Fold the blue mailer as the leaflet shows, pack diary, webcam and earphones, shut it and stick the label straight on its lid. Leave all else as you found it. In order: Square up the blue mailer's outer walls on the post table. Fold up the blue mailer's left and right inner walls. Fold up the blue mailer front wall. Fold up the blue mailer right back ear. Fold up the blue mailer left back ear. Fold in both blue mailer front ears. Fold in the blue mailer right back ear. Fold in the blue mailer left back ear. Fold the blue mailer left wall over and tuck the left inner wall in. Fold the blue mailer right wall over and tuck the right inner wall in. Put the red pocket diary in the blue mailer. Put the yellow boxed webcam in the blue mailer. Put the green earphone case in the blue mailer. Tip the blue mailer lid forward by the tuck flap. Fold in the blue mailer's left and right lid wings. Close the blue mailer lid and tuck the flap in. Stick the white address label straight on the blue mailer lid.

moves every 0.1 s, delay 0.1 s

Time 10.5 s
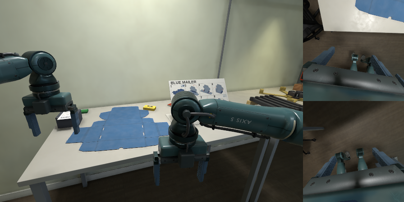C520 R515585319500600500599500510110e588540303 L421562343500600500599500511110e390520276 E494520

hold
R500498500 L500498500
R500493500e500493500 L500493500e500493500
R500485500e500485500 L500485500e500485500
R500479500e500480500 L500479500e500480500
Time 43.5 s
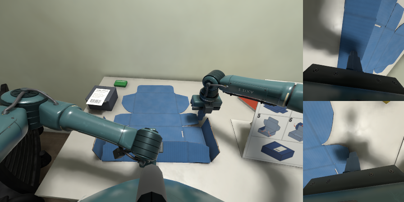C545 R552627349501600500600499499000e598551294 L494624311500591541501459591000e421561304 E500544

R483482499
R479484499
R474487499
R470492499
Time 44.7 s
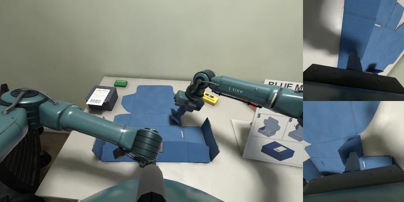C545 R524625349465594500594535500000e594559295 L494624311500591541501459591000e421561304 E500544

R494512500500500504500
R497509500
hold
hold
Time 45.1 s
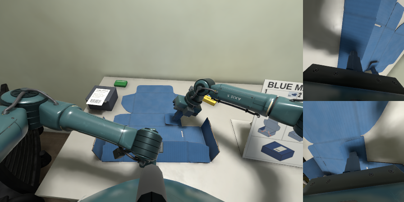C545 R522630349458591501591542500000e593563294 L494624311500591541501459591000e421561304 E500544

R502498500499500498500 L501498495494500500500
R504494500499500497500 L500492489489500500500
R507488500500500494500 L500486482482500500500
R509484500500500492500 L498481475478501501500
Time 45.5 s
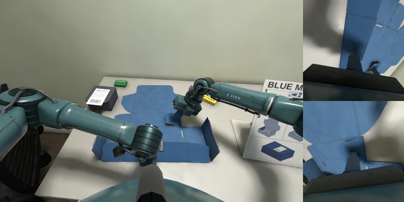C545 R522629349460591500591540499000e593562294 L494622308500594534501466594000e421560304 E500544

R511483500500500489500 L491477470483502501500
R513483500500500485500 L483475470490506501500
R516485499500500483500 L474474492495515501500
R520489498500500484500 L467476519497525501500
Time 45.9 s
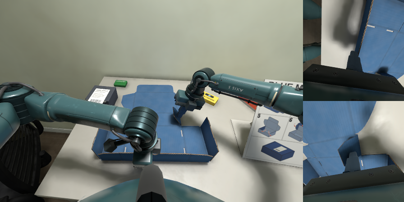C545 R527623349473596500596527499000e593555296 L492614298500599511503489599000e416556303 E500544

R523496495500500486500 L466486537497531501500
R524501491499500487500 L469497545496534501500
R517505484499500490500 L470502548496535501500
R509507479500500494500e509496495 L469503549496535500500
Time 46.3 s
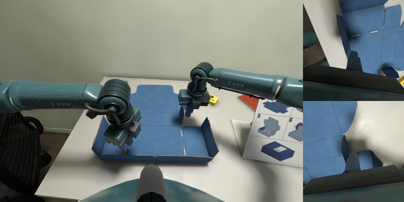C545 R536619348496600500600504499000e593550298 L478606307502600505541494591000e400548298 E500544

R505509478500500496500 L469503548496535500500
R504511480500500496500 L469502548496535500500
R503515486 L469503548496535501500
R501516494 L469506546497535501500
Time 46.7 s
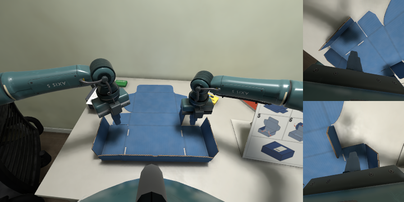C545 R540623338506600500600494499000e597549296 L462607331503600496585500553000e396546295 E500544

R500515498 L469520537501531500500
R499514499 L471535525505525500500
R499510500 L476544514506518500500
R500507500 L483545507505512500500
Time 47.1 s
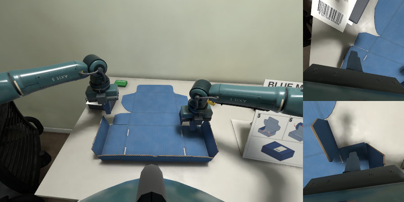C545 R540629336507600500600493499000e596552295 L450613346501600494599500514000e397549296 E500544

R501506500 L492536502
R500505500 L499525500
R500504500 L501516500
R500505500 L501509500
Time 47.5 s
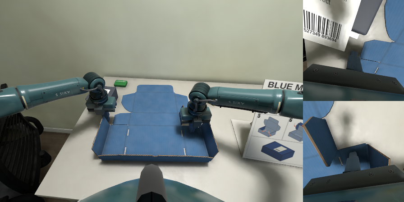C545 R540632336507600500600493499000e596554295 L444631349500600499600500499000e397556294 E500544

hold
L501503500500501500500
hold
hold
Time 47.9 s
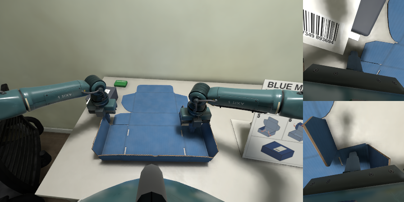C545 R540632336507600500600493499000e596554296 L444633350500600500600500499000e397556295 E500544

L505501505
L510500509
L511500507
L509500502
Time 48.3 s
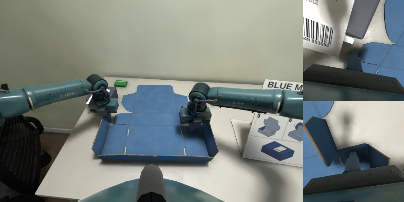C545 R541632336507600500600493499000e596554296 L445633351500600500600500499000e400557296 E500544

L505498501
L503496501
L503493500
L503490500
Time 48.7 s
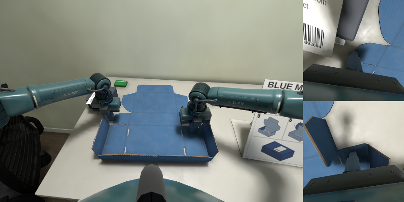C545 R541632336507600500600493499000e596554295 L448632352500600500600500499000e401556297 E500544

L505487500
L506485500
L509483500
L513481500
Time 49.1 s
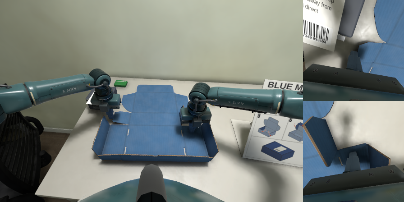C545 R541632336507600500600493499000e596554295 L449627352499600500600501499000e400554297 E500544

L518481500
L521483499
L526487499
L530492499
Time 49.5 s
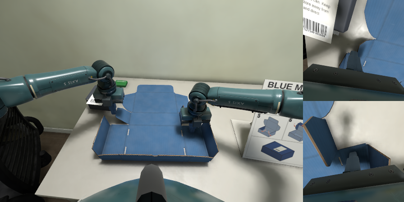C545 R541632336507600500600493499000e596554295 L454618352499600500600501499000e403551299 E500544

L530498500500500496500
R500505500 L528502500500500492500
L526511500500500486500
L524518500499500480500
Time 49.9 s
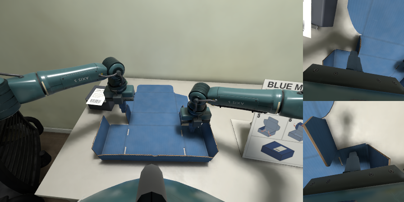C545 R540632336507600500600493499000e596554295 L467617352506600500600494499000e408551302 E500544

L519521500499500478500
L515520500500500480500
L511518501500500486500
L509516501500500492500
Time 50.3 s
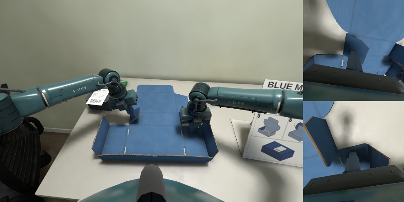C545 R540632336507600500600493499000e596554295 L476625351535594499594465499000e405561298 E500544

L506512500500500496500
L503508500
L502505500
hold
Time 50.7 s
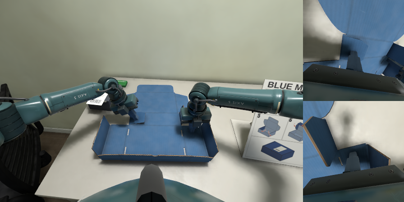C545 R540632336507600500600493499000e596554295 L478630351543591500590457499000e406565297 E500544

hold
R500494500500500500534 L496492500500500503534
R500481500 L489482500500500509500
R501465498500500502500 L477474501500500519500
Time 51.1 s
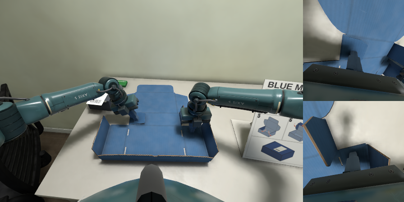C545 R540632336507600500600493499000e596553295 L479630351542591499591458499000e406564297 E500544

R503455493500501503500 L467468499500500527500
R504454488501507503500 L460467492501500526500e493463505
R504459483502514503500 L459470484501498519500
R503474478503523501500 L471473471501489510500
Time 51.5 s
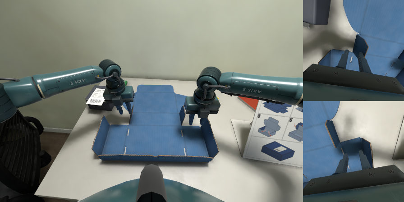C545 R541613333503600501600497494034e602546292 L465616350508600500600492499034e404551300 E500544

R503489474504531499500 L488477461502478504500
R503497473504534498500 L496486460503469503500
R502499473504534497500e506496495 L497495461504463503500
R502499473504534497500e503497497 L496499462505460503500
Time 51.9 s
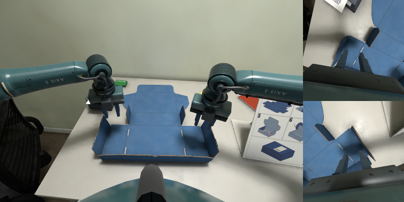C545 R543606322505600505589498454034e608543287 L457606335497600504596502528034e394545295 E500544

R502499474504534497500 L496499462505460502500
R503500473504535497500 L496499462505460502500
R503499473504535497500 L496499462504460503500
R503499473505534497500 L496499462504460503500
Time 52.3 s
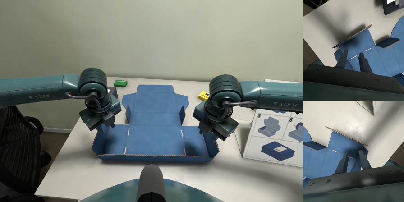C545 R544605310513599507553499415034e609543286 L456605318489599508563500578034e390545291 E500544

R502499473504533498500 L496499463505461503500
R501499478503527498500 L497499470504468502500
R501500485503520498500 L498500479502477501500
R501500492501511499500 L499500489501488501500
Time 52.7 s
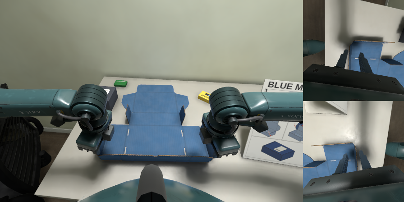C545 R545604299520598506509504400034e609545286 L454605302481598507512496599034e390548291 E500544

R500500498500503500500
L500500500
hold
R500501500 L500501500
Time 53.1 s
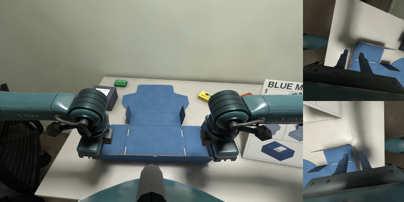C545 R545604297521598505499506400034e609545286 L454605299479598506501495600034e390548291 E500544

R499507501 L500507501
R497514502500501500500 L499514502500501500500
R496518503 L499519503
R497521503500501500500 L500521502
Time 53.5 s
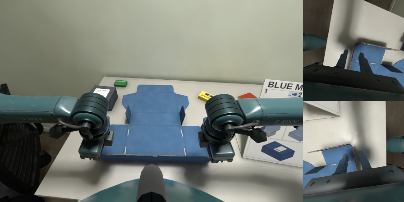C545 R544609298521598505498505400034e608547287 L453609300479598506502495600034e390550290 E500544

R499521502 L501520501
R500519501 L501519501e501505500
R500515501 L500515501
R500511500 L500510501
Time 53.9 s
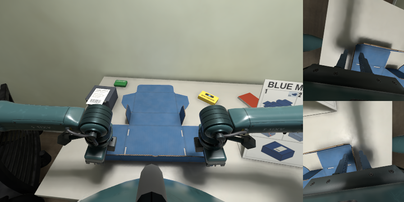C545 R544618298521598504498505400034e606552287 L454618301479598506502495600034e391554290 E500544

R500506500 L500506500
hold
hold
hold
R500500500500500500466 L500499500500500500466
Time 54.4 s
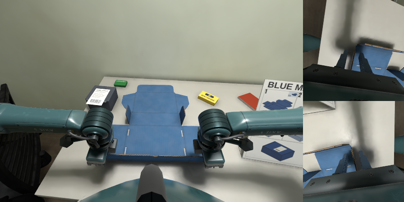C545 R544620298521598505498505400034e606553287 L454620301479598506502495600034e391555290 E500544

hold
hold
hold
hold
